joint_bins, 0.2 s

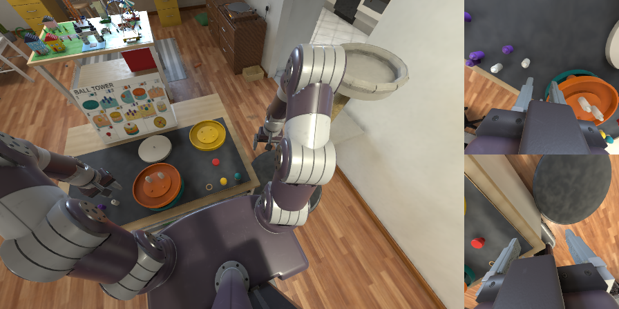R joints 24 17 24 117 0 22 0, 345 -316 922, 0 0 -100, -41 -91 0, 94. L joints 30 23 29 101 2 25 -3, 381 367 900, 3 0 -100, 47 -88 2, 35. Torso joints 712. Base. Camera 5 -23 1571, 48 -17 -86, -34 -94 0

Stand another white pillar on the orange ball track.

128 128 128 128 128 128 128 255 141 146 128 113 126 128 130 95 128 128 128 128
